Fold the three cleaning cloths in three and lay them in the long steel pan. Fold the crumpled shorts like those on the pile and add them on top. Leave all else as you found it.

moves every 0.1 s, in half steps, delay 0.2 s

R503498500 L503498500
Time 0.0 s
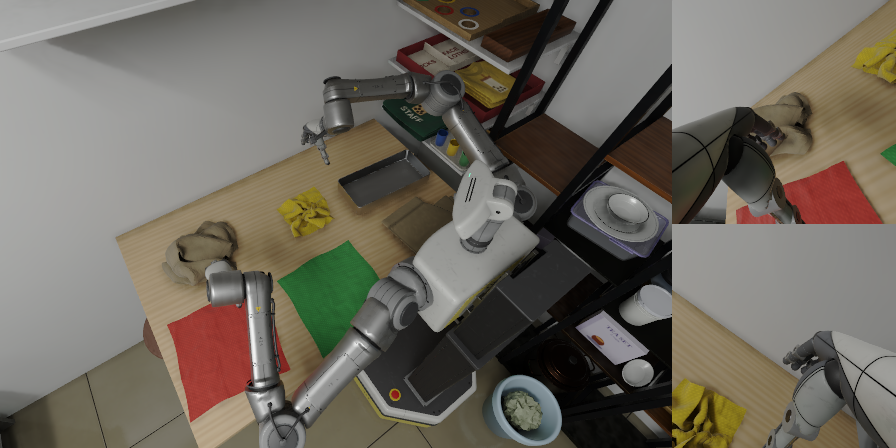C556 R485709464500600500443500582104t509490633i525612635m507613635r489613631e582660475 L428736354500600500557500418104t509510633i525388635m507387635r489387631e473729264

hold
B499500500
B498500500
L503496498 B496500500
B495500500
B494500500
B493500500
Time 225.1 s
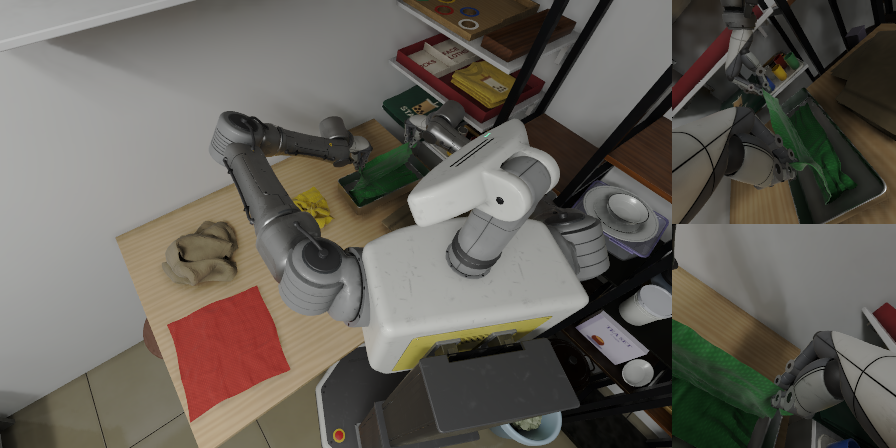C556 R573729496498600504448495586000t517543635i526553635m506552636r489551631e639692402 L523729466495600507417500444000t518453635i528444636m506445636r489448631e446637396

R510518480t502519493 L513520478t502484494
R511518477t502519493 L512520476t502484494
R514518475t502519493 L514520475t502484494
R515516474t502519493 L514518475t502484494
R515518474t502519493 L514518472t502484494
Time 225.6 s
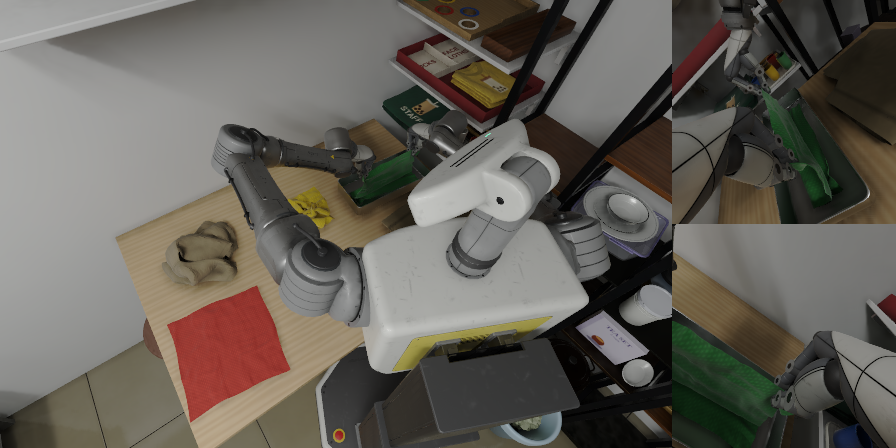C556 R575734492498600504448495586000t517543635i526553635m506552636r489551631e643696397 L526734462495600507417500444000t518453635i528444636m506445636r489448631e445645395

R514518475t502519493 L513518473t502484494
R511520477t502519493 L512518476t502484494
R509518481t502519493 L509520481t502484494
R507520485t502519493 L507520485t502484494e508514501
R504520489t502519493 L504522489t502484494e510512503
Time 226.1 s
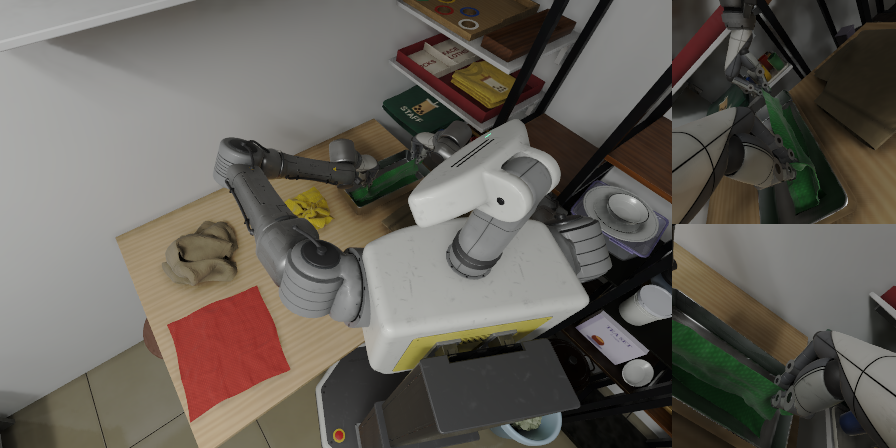C556 R579740485498600504448495586000t517543635i526553635m506552636r489551631e647699392 L530740455495600507417500444000t518453635i528444636m506445636r489448631e444653393

R502522493t502519493 L502524493t502484494e512516503
R500524497t502519493 L499524496t502484494e511520502
R499518498t502519493 L499518498t502484494e507516500
R498514497t502519493 L498514497t502484494e504512499
Rt502519493 Lt502484494e507506502
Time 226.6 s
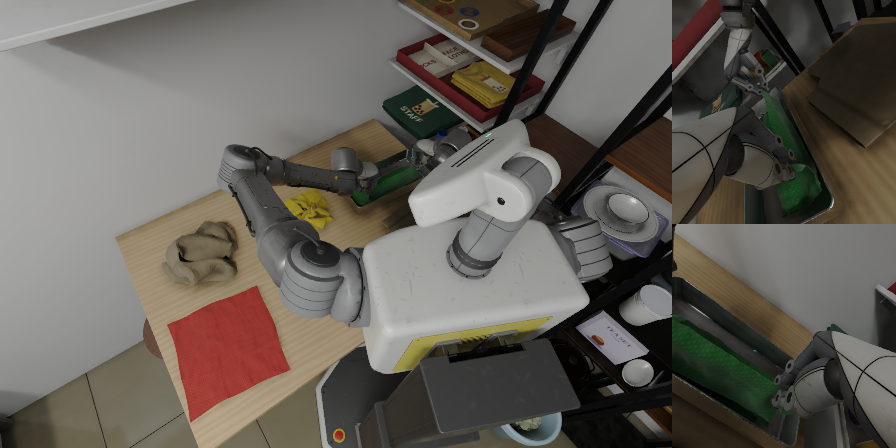C556 R581746483498600504448496586000t517543635i526553635m506552636r489551631e647701389 L531746453495600507417500444000t518453635i528444636m506445636r489448631e446657392

Rt502519493 Lt502484494
Rt502519493 Lt502484494
Rt502519493 Lt502484494
Rt502519493 Lt502484494
R498492501t502519493 L499492498t502484494
R497486502t502519493 L498486501t502484494
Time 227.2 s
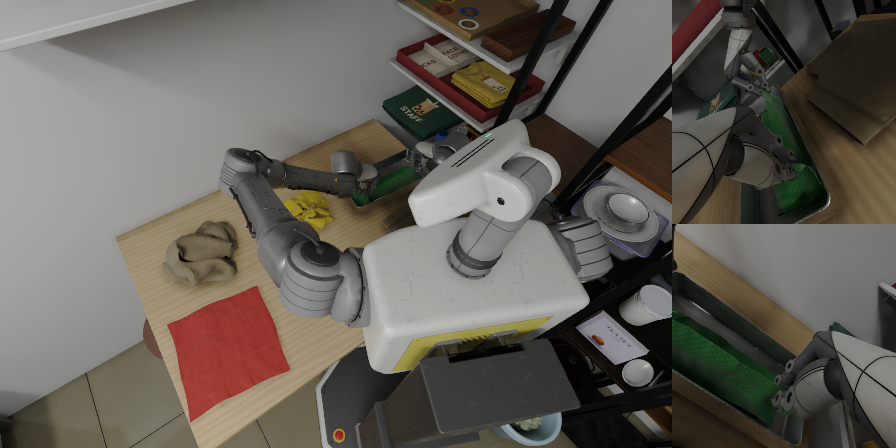C556 R580748483498600504448495586000t517543635i526553635m506552636r489551631e647702388 L531748453495600507417500444000t518453635i528444636m506445636r489448631e446659392

R497478502t502519493 L496478505t502484494
R495474504t502519493 L495474506t502484494
R493472508t502519493 L493470508t502484494
R490470510t502519493 L490470510499500498500t502484494
R488470514t502519493 L489472513t502484494
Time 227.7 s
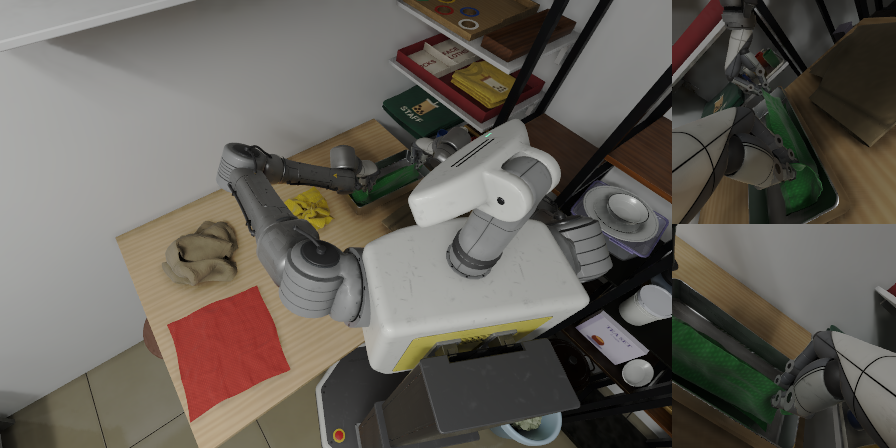C556 R580744485498600504448495586000t517543635i526553635m506552636r489551631e647701390 L530744455495600507417500444000t518453635i528444636m506445636r489448631e445656393

R487472517t502519493 L489472516t502484494
R487474517t502519493 L487476517t502484494
R486472518t502519493 L487474519t502484494
R487474519t502519493 L486474518t502484494
R487474519t502519493 L484474519t502484494
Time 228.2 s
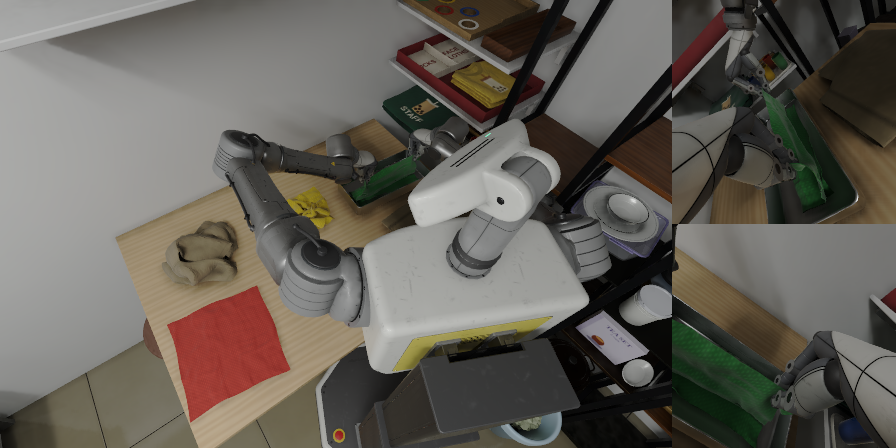C556 R577738489498600504448495586000t517543635i526553635m506552636r489551631e644697395 L528738459496600506417500444000t518453635i528444636m506445636r489448631e445648394

R487474519t502519493 L486476518t502484494
R486472518t502519493 L489474518t502484494
R487472519t502519493 L487470519t502484494
R485468521t502519493 L484470519t502484494
R485466521t502519493 L485468521t502484494
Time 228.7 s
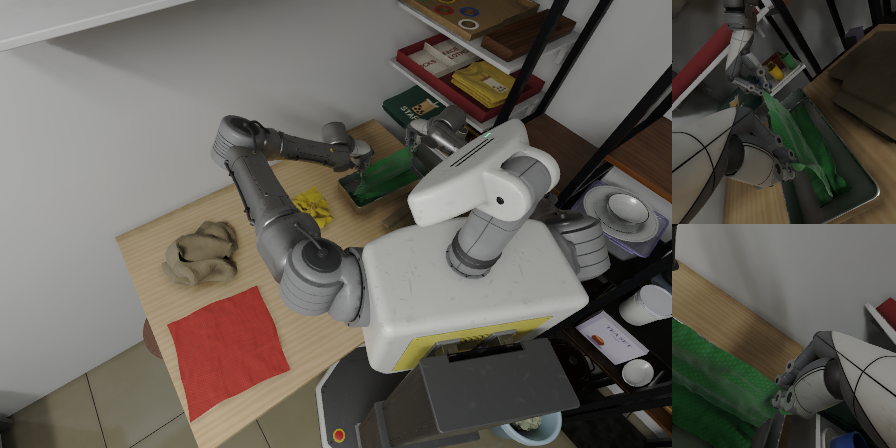C556 R574732494498600504448496586000t517543635i526553635m506552636r489551631e640693400 L524731464496600506417500444000t518453635i528444636m506445636r489448631e447639396

R485466521t502519493 L487468519t502484494
R487470519t502519493 L487470517t502484494
R487474517t502519493 L488474514t502484494
R489482513t502519493 L491482512t502484494
R492490509t502519493 L493492508t502484494
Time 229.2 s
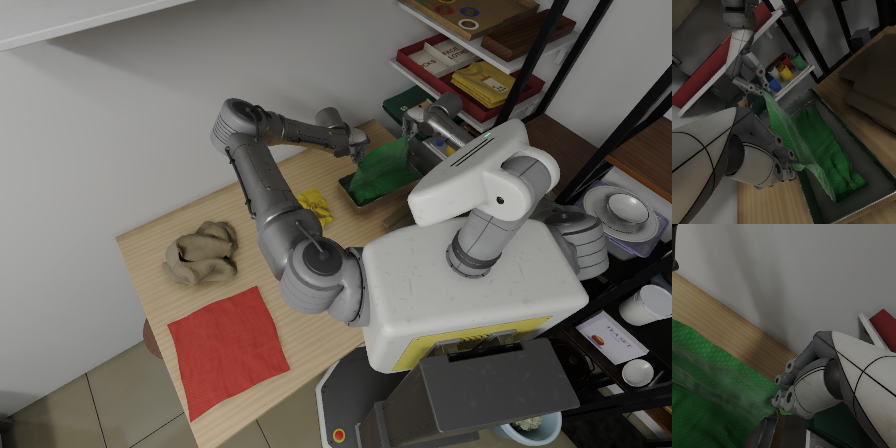C556 R570724500498600504448496586000t517543635i526553635m506552636r489551631e635688406 L520724471496600506417501444000t518453635i528444636m506445636r489448631e449630397

R494508505t502519493 L495510504t502484494
R497524502t502519493 L496526501t502484494
R500532500t502519493 L499532496t502484494e517520510
R502530493503500500500t502519493 L504530492t502484494e512520506
R507526485t502519493 L508526484t502484494
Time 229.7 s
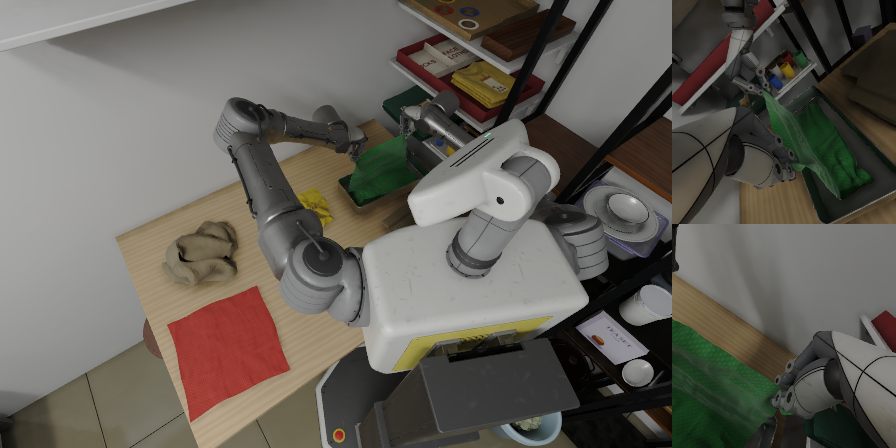C556 R568725503498600504448496586000t517543635i526553635m506552636r489551631e632687407 L519725473496600506417500444000t518453635i528444636m506445636r489448631e450630398

R510526480t502519493 L511526477t502484494
R512522476500500500500t502519493 L513522473t502484494
R514524475t502519493 L514524472t502484494
R514522475t502519493 L513524473t502484494
R514524475t502519493 L514524472500500500500t502484494
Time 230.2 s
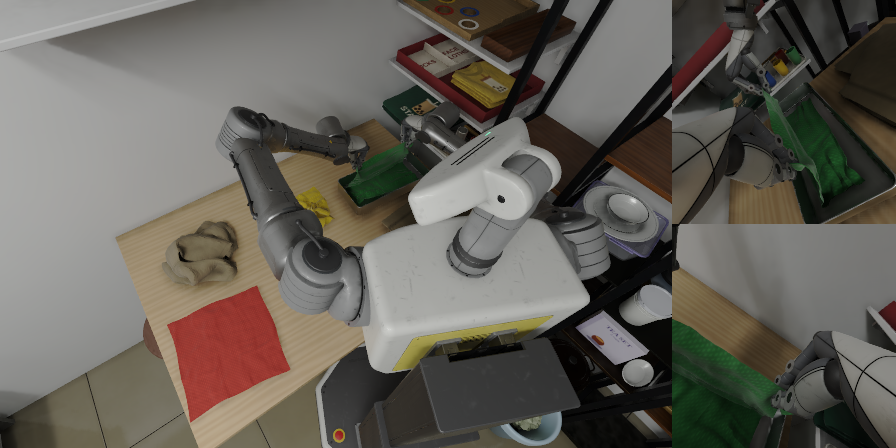C556 R570732499497600505448495585000t517543635i526553635m506552636r489551631e634691403 L521732470496600506417500444000t518453635i528444636m506445636r489448631e450635398

R514520475t502519493 L514522472t502484494
R514522475t502519493 L514522472t502484494
R513520473t502519493 L515520474t502484494
R514520472t502519493 L516522471t502484494
R514520472t502519493 L514522472t502484494
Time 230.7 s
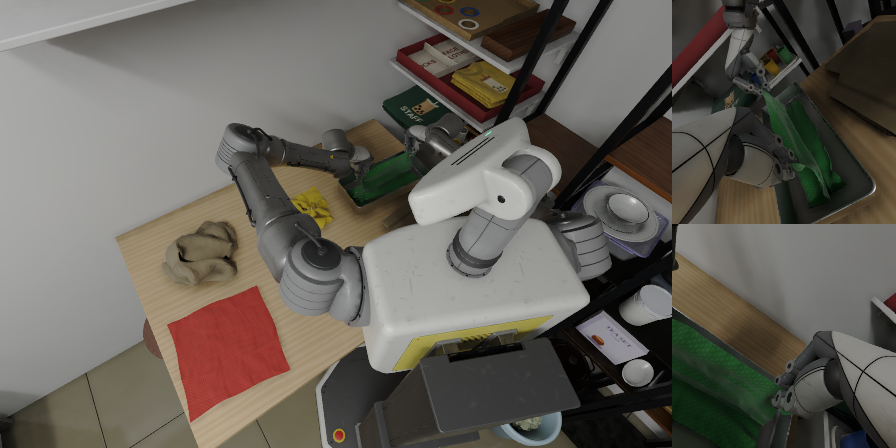C556 R574739494498600505448495585000t517543635i526553635m506552636r489551631e639696398 L525739464495600506417500444000t518453635i528444636m506445636r489448631e448645396

R514520475t502519493 L513522473t502484494
R512522479t502519493 L511522477t502484494
R508522484t502519493 L510522483t502484494
R504526489t502519493 L504524489t502484494
R502524493t502519493 L501526492t502484494
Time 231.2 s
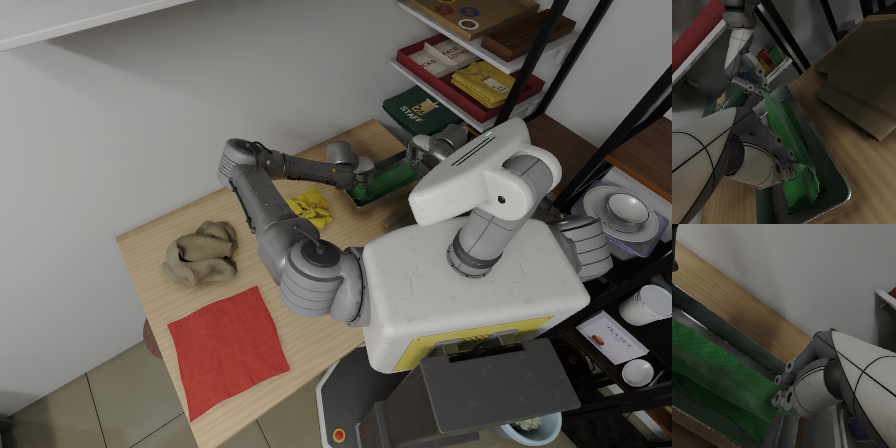C556 R577745488497600505448495585000t517543635i526553635m506552636r489551631e643700392 L528745458496600506417500444000t518453635i528444636m506445636r489448631e446653394

R500520497t502519493 L501522494t502484494
R500514497t502519493 L500514497t502484494
R500508497t502519493 L499506498t502484494
Rt502519493 Lt502484494
Rt502519493 L499498496t502484494
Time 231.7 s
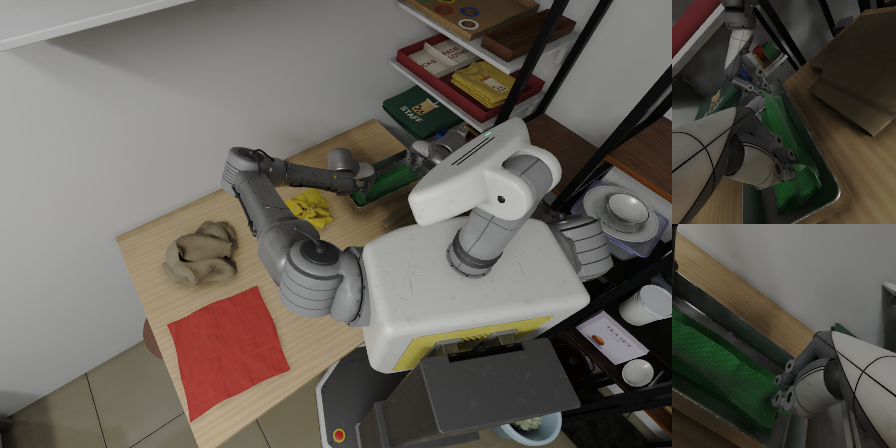C556 R578750487498600504448495585000t517543635i526553635m506552636r489551631e642702390 L529750457496600506417500444000t518453635i528444636m506445636r489448631e447659393

Rt502519493 Lt502484494
Rt502519493 L499500498t502484494
R497500500497500500500t502519493 L498502501t502484494
R495504504496500498500t502519493 L497506502499500498500t502484494
R493508508496500498500t502519493 L495510506t502484494
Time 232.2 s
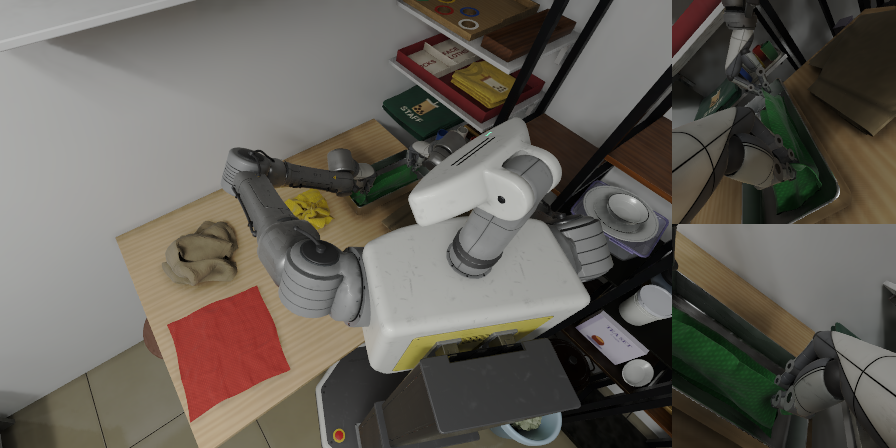C556 R578751487498600504448495585000t517543635i526553635m506552636r489551631e642702390 L529751457496600506417500444000t518453635i528444636m506445636r489448631e447659393

R490510510495500496500t502519493 L490512510497500500500t502484494
R489512513t502519493 L490514510497500500500t502484494
R491514514498500497500t502519493 L491514512499500498500t502484494
R492514513t502519493 L491516512t502484494
R489514513t502519493 L489514516t502484494
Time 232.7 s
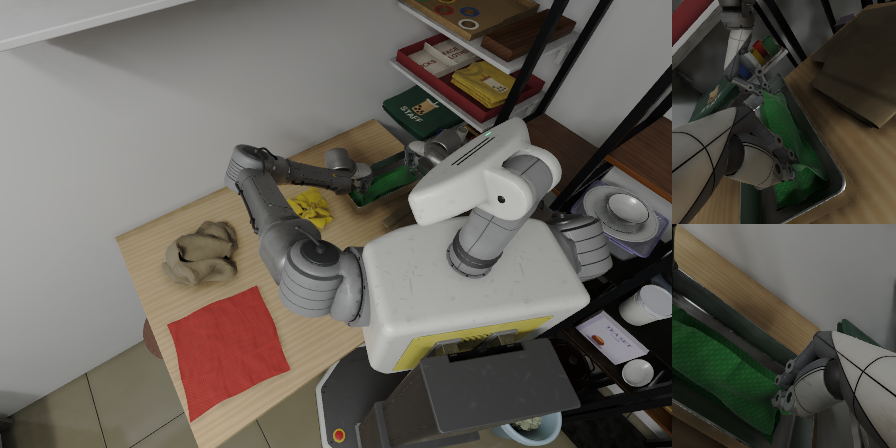C556 R576754490500600500448500586000t517543635i526553635m506552636r489551631e638701394 L527754460497600504417500444000t518453635i528444636m506445636r489448631e450658394

R489514513t502519493 L489514513t502484494
R491514514t502519493 L489514513t502484494
R489514516t502519493 L489514513t502484494
R488512514t502519493 L489514513500500500500t502484494
R491512514t502519493 L491514512t502484494e539478523
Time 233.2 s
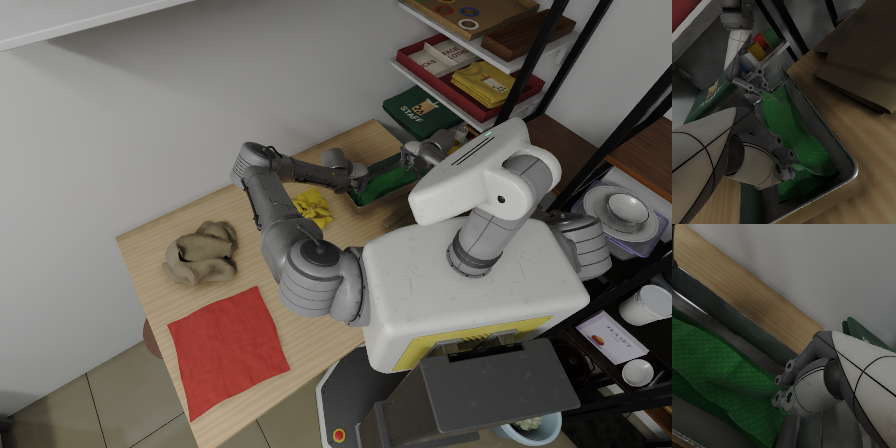C556 R574759494500600500448500586000t517543635i526553635m506552636r489551631e632700397 L524759464497600504417500444000t518453635i528444636m506445636r489448631e453658396

R491512514t502519493 L489512513t502484494e543474525
R492512513t502519493 L491512512t502484494e544478522
R491508512t502519493 L493510510t502484494e548480522
R492508509t502519493 L492506509t502484494e542484516
R494506505t502519493 L496504501t502484494e531490512
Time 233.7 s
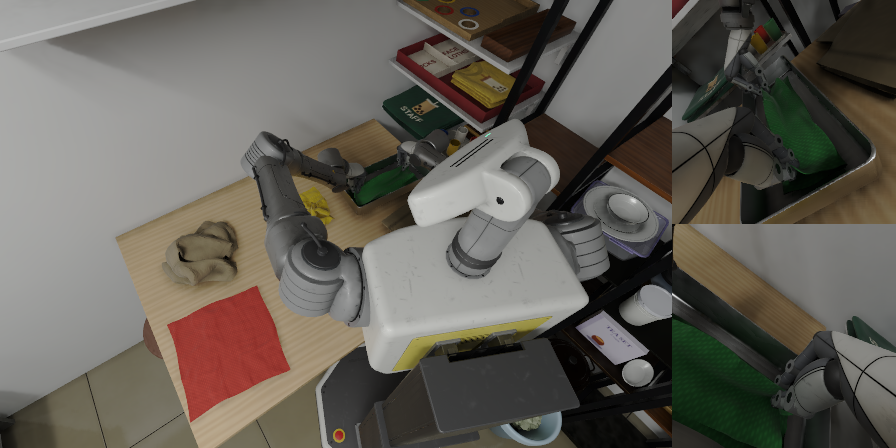C556 R571762498500600500448500586000t517543635i526553635m506552636r489551631e626699400 L522763469497600504417500444000t518453635i528444636m506445636r489448631e461654400

Rt502519493 Lt502484494e516496505
Rt502519493 L501498492t502484494
R499496498t502519493 Lt502484494
Rt502519493 Lt502484494
Rt502519493 Lt502484494
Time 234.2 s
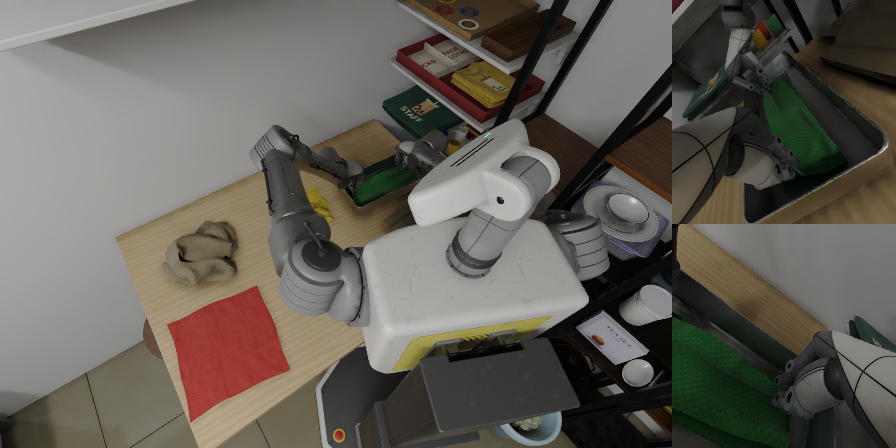C556 R570764500500600500448500586000t517543635i526553635m506552636r489551631e623699401 L521764471497600504417500444000t518453635i528444636m506445636r489448631e466652402

Rt502519493 Lt502484494
Rt502519493 Lt502484494
R501496494t502519493 L502494489t502484494
R502492493t502519493 L502492489t502484494
R504488492t502519493 L509490481500500500500t502484494e478518491
R504484489t502519493 L513486478t502484494e451548474
R507484485t502519493 L505482479t502484494e447552469
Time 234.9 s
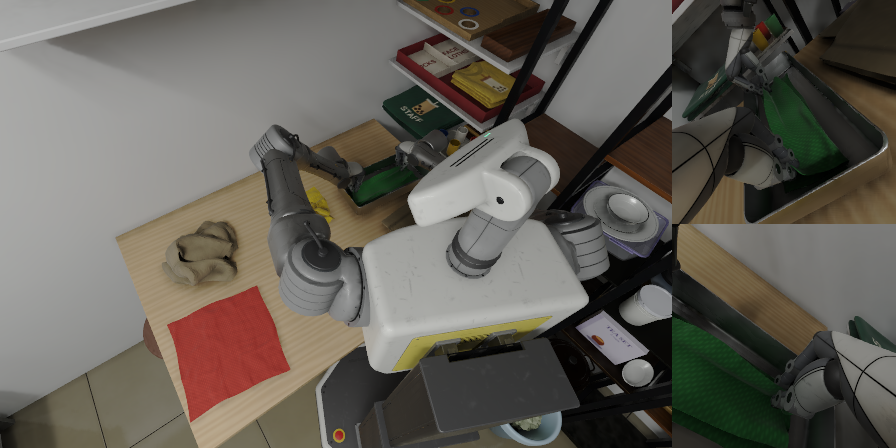C556 R570763500500600500448500586000t517543635i526553635m506552636r489551631e624699401 L520764471497600504417500444000t518453635i528444636m506445636r489448631e466651402

R507484482t502519493 L500480483t502484494e469528481
R510488483t502519493 L505484484502500499500t502484494e488508494
R511490484t502519493 L507490485t502484494e492504496
R511494482t502519493 L508494487t502484494
R511496477t502519493 L507498485t502484494
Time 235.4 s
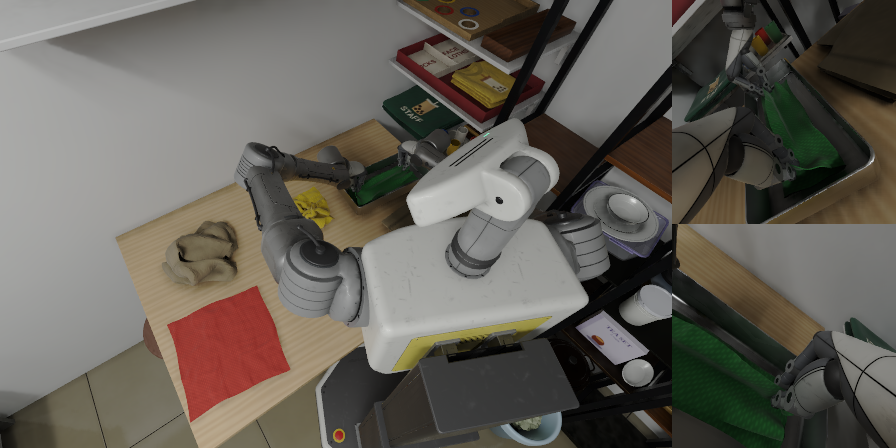C556 R572760497500600500448500586000t517543635i526553635m506552636r489551631e629700399 L522760467497600504417500444000t518453635i528444636m506445636r489448631e455659397

R511496477t502519493e520500493 L505498486t502484494
R510498480t502519493 L503498488t502484494
R506502488498500501500t502519493 L502502493t502484494
R499508498t502519493 L499508498t502484494
R495512506t502519493 L495514504t502484494
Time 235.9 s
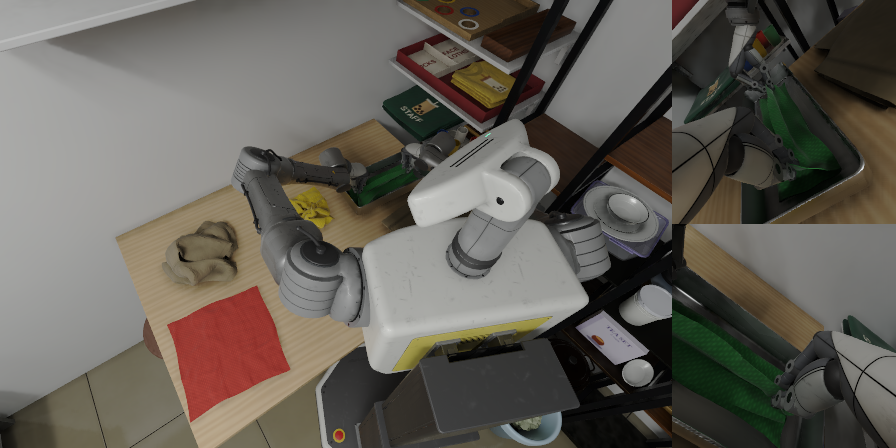C556 R575759492500600500448500586000t517543635i526553635m506552636r489551631e635701396 L523759465497600504417500444000t518453635i528444636m506445636r489448631e453661395

R492516509t502519493 L492516509t502484494
R491514512t502519493 L493514508t502484494
R493508510t502519493 L495508506t502484494
R493502510t502519493 L495502504t502484494
R493500508t502519493 L496500501t502484494
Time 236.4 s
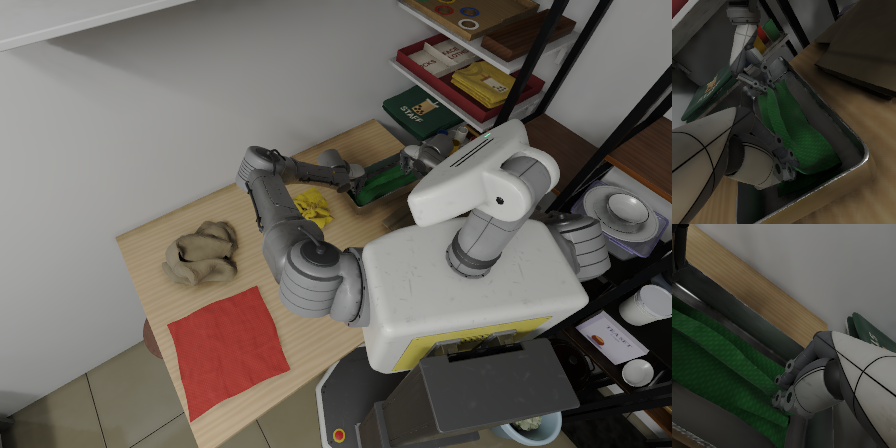C556 R574763493500600499448501586000t517543635i526553635m506552636r489551631e631701397 L522763467497600504417500444000t518453635i528444636m506445636r489448631e456662396

R495500504t502519493 L499500498t502484494
Rt502519493 Lt502484494
R499498498t502519493 Lt502484494
Rt502519493 Lt502484494
Rt502519493 Lt502484494
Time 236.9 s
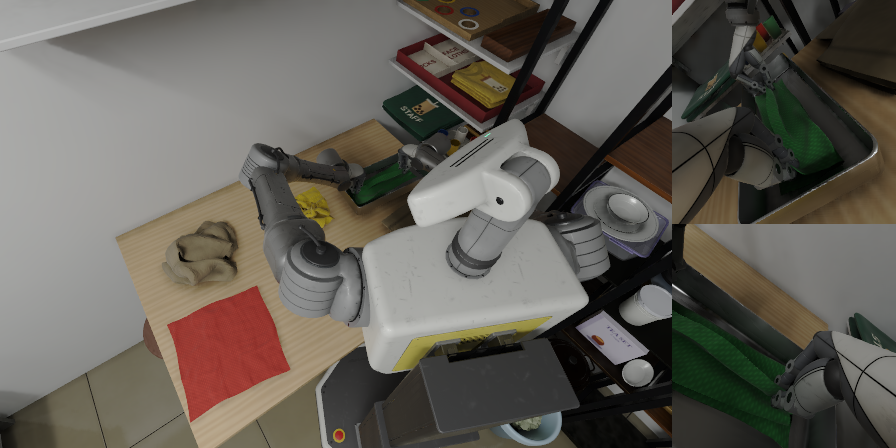C556 R573764496500600499448500586000t517543635i526553635m506552636r489551631e628700398 L521764469497600504417500444000t518453635i528444636m506445636r489448631e458661397

Rt502519493 Lt502484494
Rt502519493 L500498493t502484494
Rt502519493 L500498490t502484494
Rt502519493 Lt502484494
Rt502519493 Lt502484494
Rt502519493 Lt502484494
Rt502519493 Lt502484494
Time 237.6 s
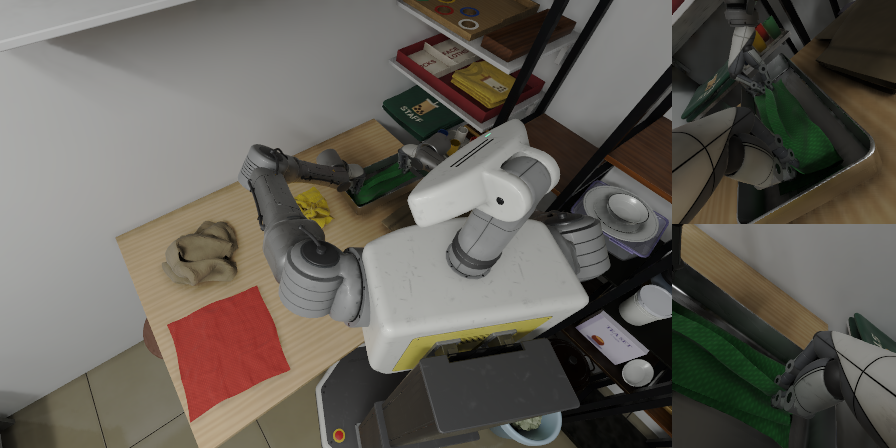C556 R573764496500600499448500586000t517543635i526553635m506552636r489551631e628700398 L521764468497600504417500444000t518453635i528444636m506445636r489448631e457661397

Rt502519493 Lt502484494
R502494493t502519493 L504494489t502484494
R504490489t502519493 L508490484501500502500t502484494
R507484485t502519493 L511484477t502484494
R507478482503500500500t502519493 L513478473501500502500t502484494
R507474482t502519493 L514476472503500500500t502484494
R508474484t502519493 L514474475504500502500t502484494
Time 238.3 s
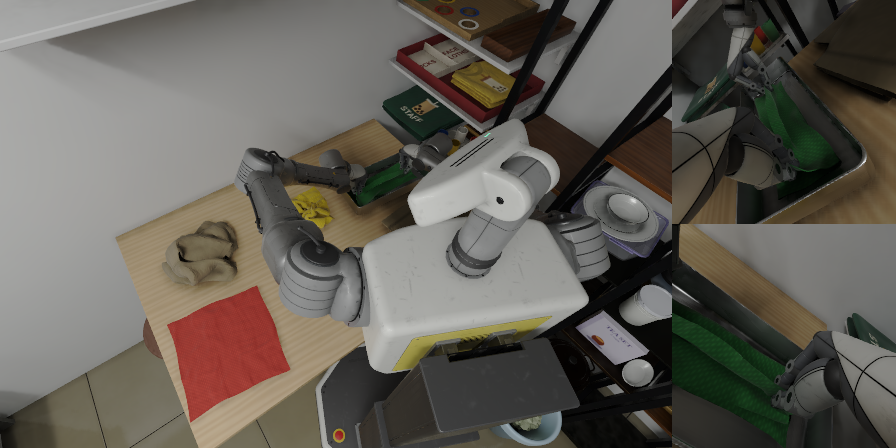C556 R574762494500600500448500586000t517543635i526553635m506552636r489551631e631701397 L523762466496600505417500444000t518453635i528444636m506445636r489448631e455663396

R507472485t502519493 L512472479t502484494
R505470486t502519493 L511470482t502484494
R506468488t502519493 L508468484t502484494
R504466489t502519493 L506466488t502484494
R504464489t502519493 L504466489t502484494
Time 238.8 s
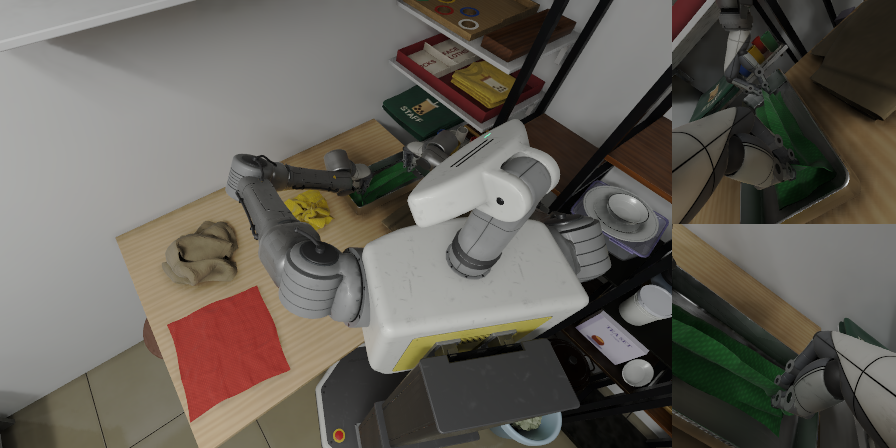C556 R576755491500600501449499586000t517543635i526553635m506552636r489551631e636701395 L526755461495600507417500444000t518453635i528444636m506445636r489448631e449664392

R504464492t502519493 L503464490t502484494e500470510
R501464494t502519493 L502464493t502484494
R500462497t502519493 L500464497t502484494
R498464501t502519493 L497466500t502484494
R495464506t502519493 L494464505t502484494
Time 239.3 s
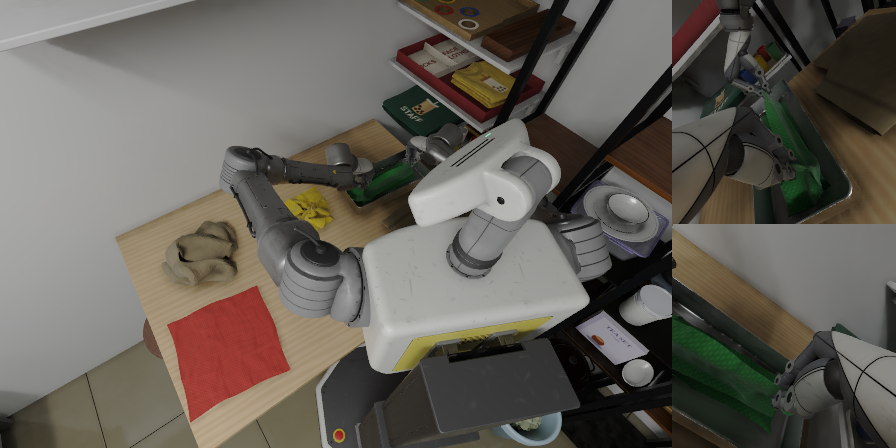C556 R577747489500600501448499586000t517543635i526553635m506552636r489551631e640699395 L527747459495600507417500444000t518453635i528444636m506445636r489448631e446658393

R492464509t502519493 L493464508t502484494
R491464512t502519493 L493466510t502484494
R491466512t502519493 L492466513t502484494
R489466513t502519493 L489468513t502484494
R491468512t502519493 L489468513t502484494
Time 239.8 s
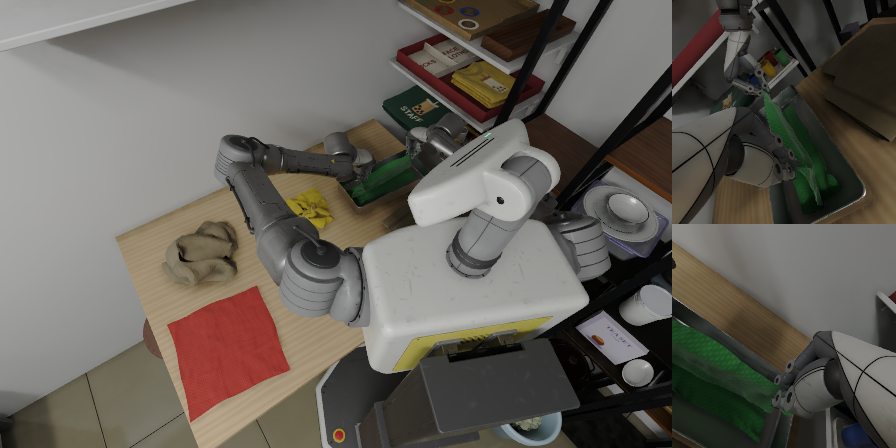C556 R575738492500600501448499586000t517543635i526553635m506552636r489551631e640695398 L526738462495600507417500444000t518453635i528444636m506445636r489448631e445651394

R491466512t502519493 L489468513t502484494
R491468512t502519493 L489468513t502484494
R489468513t502519493 L489470513t502484494
R488470514t502519493 L491470514t502484494
R491470514t502519493 L489470516t502484494
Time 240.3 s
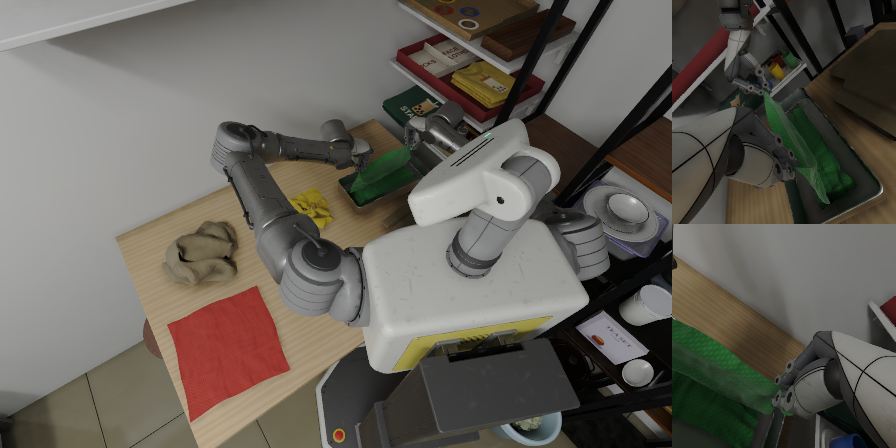C556 R573730496500600501448499586000t517543635i526553635m506552636r489551631e638691402 L523730466495600507417500444000t518453635i528444636m506445636r489448631e445642395

R491472514t502519493 L489472516t502484494
R491474512t502519493 L489476513t502484494e514472509
R492478509t502519493 L493480510t502484494e514478509
R495484506t502519493 L493484508t502484494
R497492502t502519493 Lt502484494
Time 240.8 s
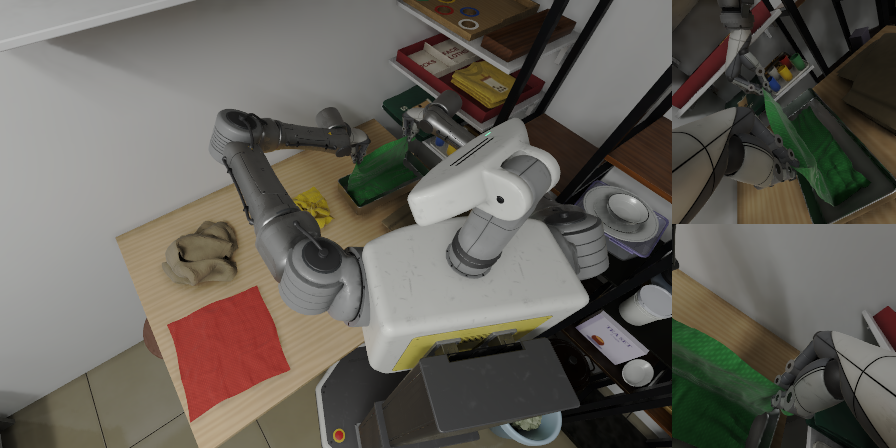C556 R570724499500600500448499586000t517543635i526553635m506552636r489551631e635687406 L521724470496600506417500444000t518453635i528444636m506445636r489448631e446635396

Rt502519493 L499494498t502484494
Rt502519493 Lt502484494
Rt502519493 Lt502484494
Rt502519493 Lt502484494
Rt502519493 Lt502484494
Rt502519493 L500500497t502484494
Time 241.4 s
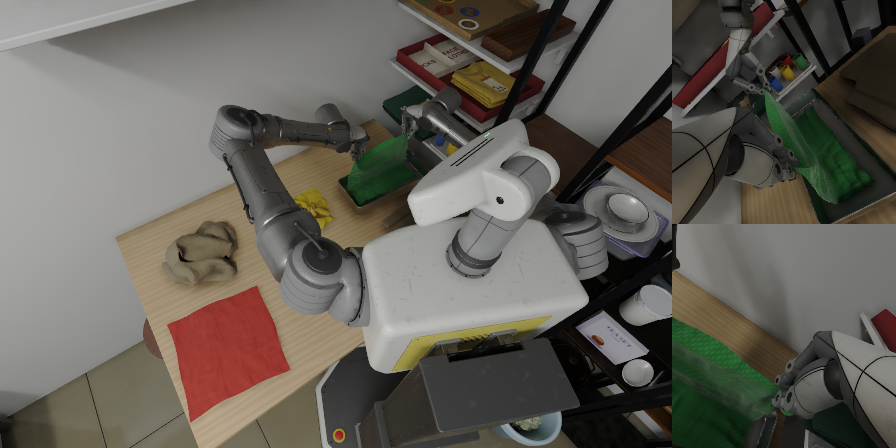C556 R570722501500600501448499586000t517543635i526553635m506552636r489551631e634686408 L520722472495600506417500444000t518453635i528444636m506445636r489448631e447633396

Rt502519493 Lt502484494
Rt502519493 Lt502484494
Rt502519493 Lt502484494
Rt502519493 Lt502484494
Rt502519493 Lt502484494
R497498500t502519493 L497500500t502484494
R495502504499500498500t502519493 L494502505t502484494
R493506508t502519493 L492508506t502484494
R493512508t502519493 L492514506t502484494
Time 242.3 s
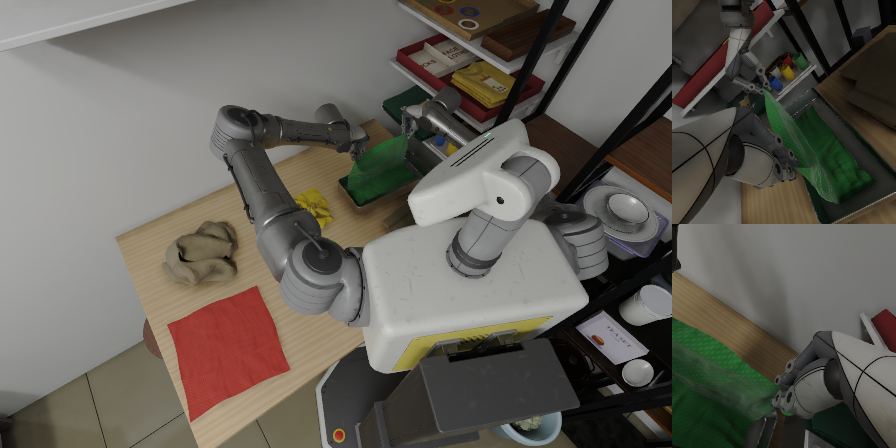C556 R569722501500600500448499586000t517543635i526553635m506552636r489551631e634686408 L519722472495600507417500444000t518453635i528444636m506445636r489448631e447633396

R495518504t502519493 L497520502t502484494
R500524500t502519493 L499522498t502484494
R502524493t502519493 L502524493t502484494
R506522488t502519493 L505522486502502499500t502484494
R508520484t502519493 L510520480t502484494
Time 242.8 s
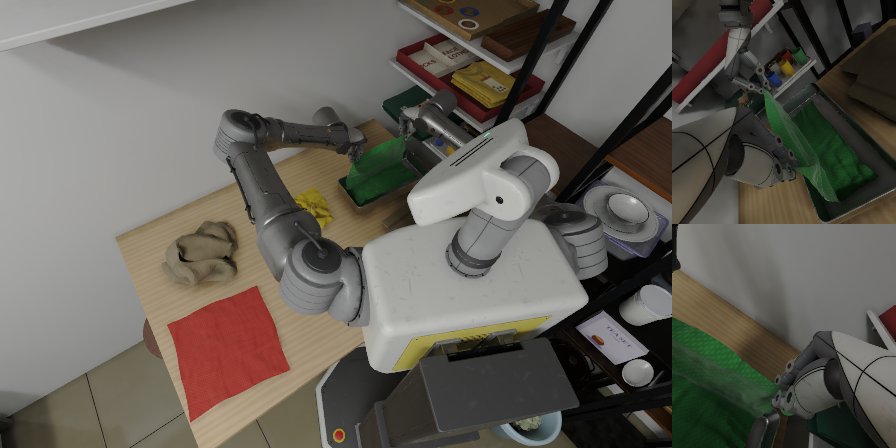C556 R568727503500600500448500586000t517543635i526553635m506552636r489551631e631686408 L518727474495600506417500444000t518453635i528444636m506445636r489448631e448636397

R510518480t502519493 L512518476t502484494
R512516476t502519493 L514518472t502484494
R514516475t502519493 L516518471t502484494
R514518475t502519493 L514518472t502484494
R514518475t502519493 L513518473t502484494
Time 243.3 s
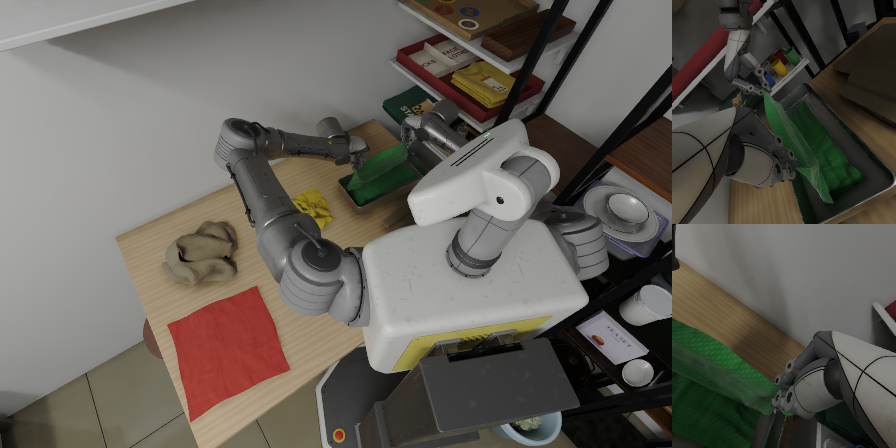C556 R571732499500600500448500586000t517543635i526553635m506552636r489551631e633690405 L521733469496600507416500445000t518453635i528444636m506445636r489448631e447641396

R512518476t502519493 L513518473t502484494
R512518476t502519493 L515518474t502484494
R512518476t502519493 L514518475t502484494
R513518478t502519493 L513518473t502484494
R513518478t502519493 L513518473500500500500t502484494
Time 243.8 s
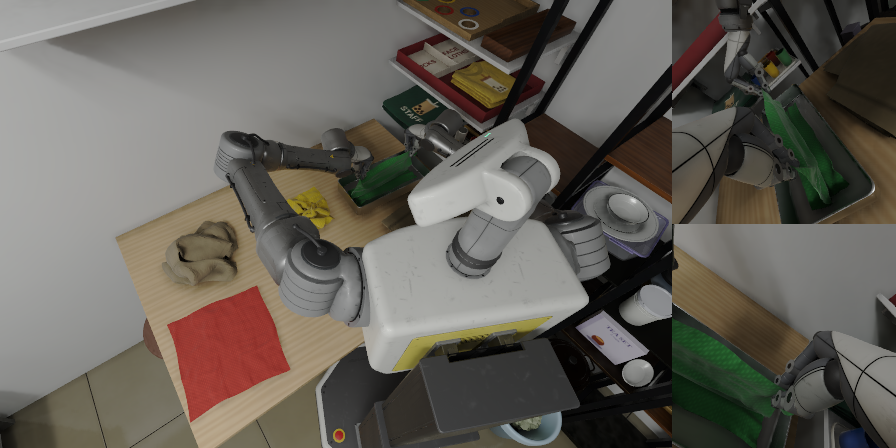C556 R574738493500600500448500586000t517543635i526553635m506552636r489551631e638694400 L525738463496600507417500445000t518453635i528444636m506445636r489448631e445648394

R512518479t502519493 L511520477t502484494e508522501
R508520484t502519493 L510522483t502484494e507516500
R504522489t502519493 L506524488t502484494
R501524492t502519493 L503524490t502484494
R500524493t502519493 L501524494t502484494
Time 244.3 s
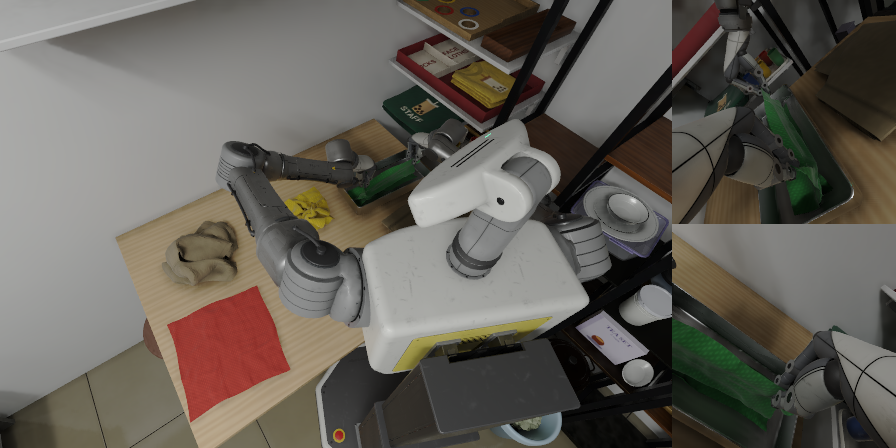C556 R577743488500600500448500586000t517543635i526553635m506552636r489551631e642698395 L528743458496600507417500445000t518453635i528444636m506445636r489448631e445655393

R501522494t502519493 L501522494t502484494
R502516496t502519493 L499518496t502484494
R500510497t502519493 L500510497t502484494
Rt502519493 Lt502484494
Rt502519493 Lt502484494
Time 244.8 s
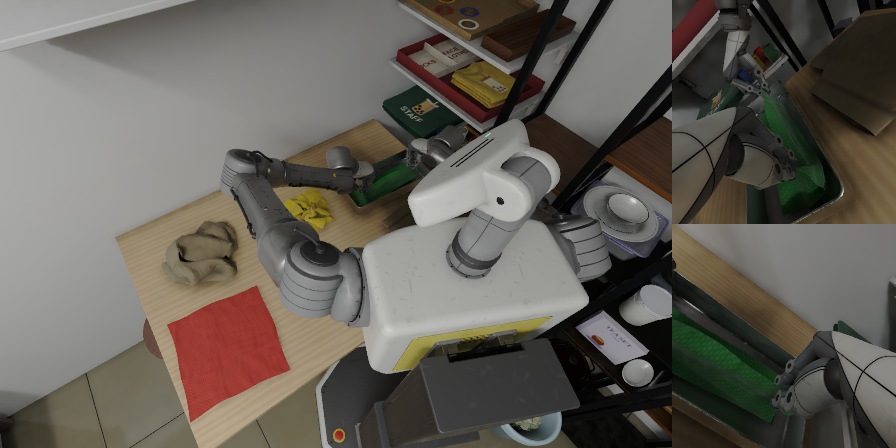C556 R578749487500600500448500586000t517543635i526553635m506552636r489551631e641700393 L528749458496600507417500445000t518453635i528444636m506445636r489448631e446660392

Rt502519493 Lt502484494
Rt502519493 Lt502484494
Rt502519493 Lt502484494
Rt502519493 Lt502484494
R500502497t502519493 L497502500t502484494
R503506498t502519493 L497504502497498500500t502484494
R503512498t502519493 L495508504496498498500t502484494
R503516498t502519493 L495510506496500498500t502484494
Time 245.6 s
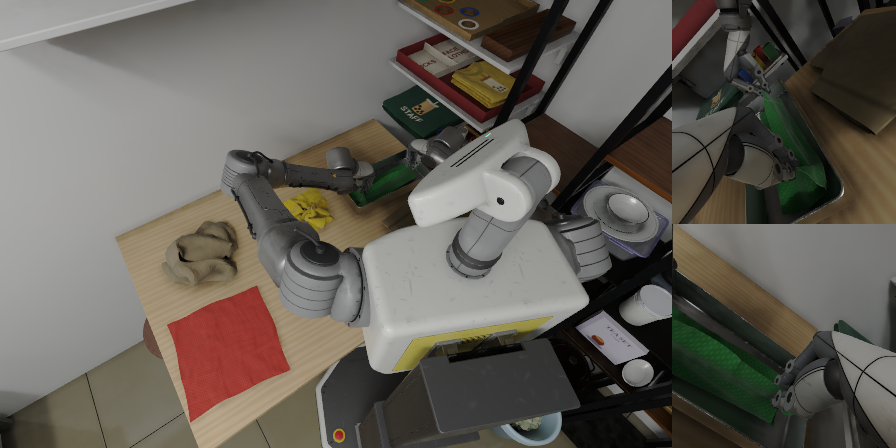C556 R578750488500600500448500586000t517543635i526553635m506552636r489551631e641701393 L528750458496600507417500445000t518453635i528444636m506445636r489448631e447660392

R502518499t502519493 L492512509t502484494
R498516501t502519493 L491512512t502484494
R495516504t502519493 L491514512t502484494
R493514508t502519493 L491514512t502484494
R493514510t502519493 L490514510t502484494
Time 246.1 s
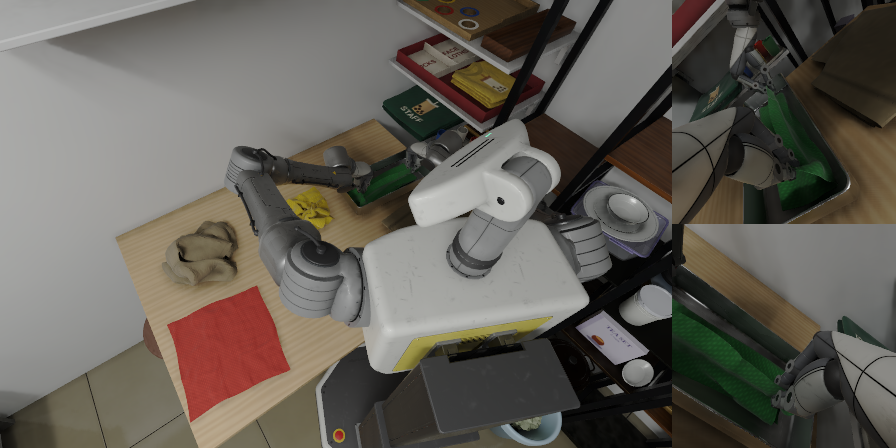C556 R578755488500600500448500586000t517543635i526553635m506552636r489551631e640702393 L526753461497600504417500444000t518453635i528444636m506445636r489448631e449659394

R491514512t502519493 L490512510t502484494
R490512510t502519493 L491512512t502484494
R490512510t502519493 L491514512t502484494
R491512512t502519493 L493514510t502484494
R491510514t502519493 L492514509t502484494
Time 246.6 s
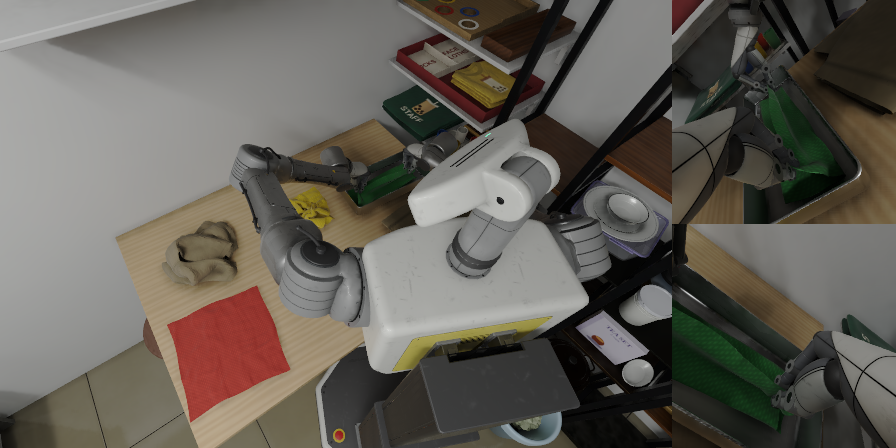C556 R576759491500600500448500586000t517543635i526553635m506552636r489551631e635702394 L524758465497600504417500445000t518453635i528444636m506445636r489448631e452659395

R489508516t502519493 L492514509t502484494
R488508514t502519493 L493512508t502484494
R489508513t502519493 L494510505t502484494
R491504512t502519493 L494508505t502484494
R493502510t502519493 L495508504t502484494e522496509
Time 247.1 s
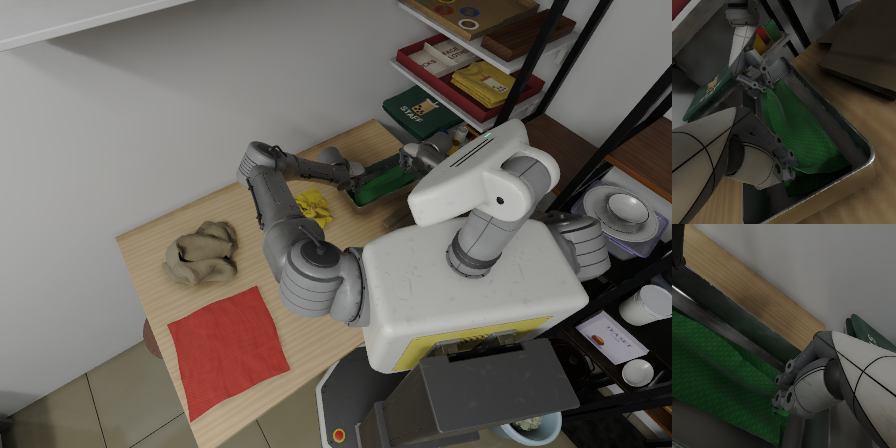C556 R574762495500600500448500586000t517543635i526553635m506552636r489551631e630701397 L522761468497600504417500445000t518453635i528444636m506445636r489448631e457659397

R495500506t502519493 L497506500t502484494e523494511
R497500502t502519493 Lt502484494
Rt502519493 Lt502484494
Rt502519493 Lt502484494
Rt502519493 Lt502484494
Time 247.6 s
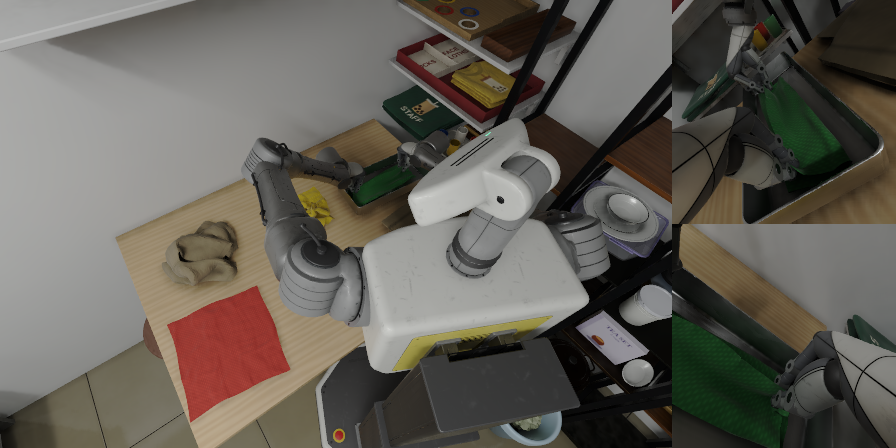C556 R572763498500600500448500586000t517543635i526553635m506552636r489551631e626700399 L521764470497600504417500445000t518453635i528444636m506445636r489448631e460658399

Rt502519493 Lt502484494
Rt502519493 Lt502484494
Rt502519493 L502496493t502484494
Rt502519493 L501496492t502484494
Rt502519493 Lt502484494
Rt502519493 Lt502484494
Rt502519493 Lt502484494
Rt502519493 Lt502484494
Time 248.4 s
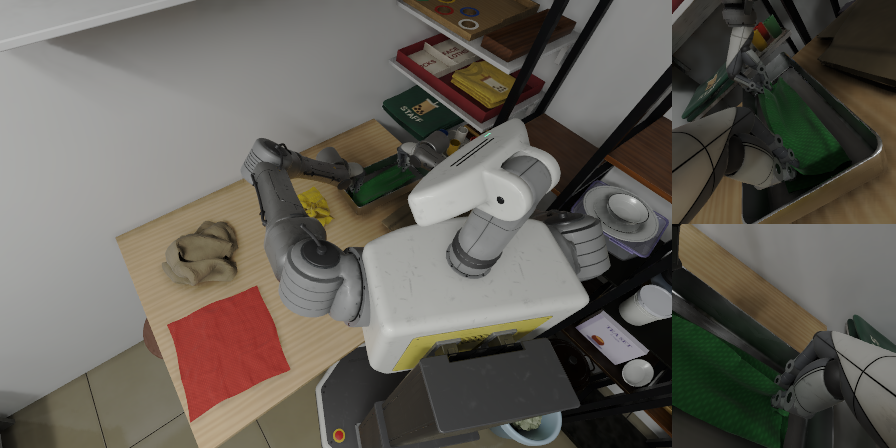C556 R572763498500600500448500586000t517543635i526553635m506552636r489551631e626700399 L521763469497600504417500445000t518453635i528444636m506445636r489448631e460658399

R498498501t502519493 Lt502484494
R496498508t502519493 Lt502484494
R496498511t502519493 Lt502484494
Rt502519493 Lt502484494
R500498500t502519493 Lt502484494
Rt502519493 L500498493t502484494
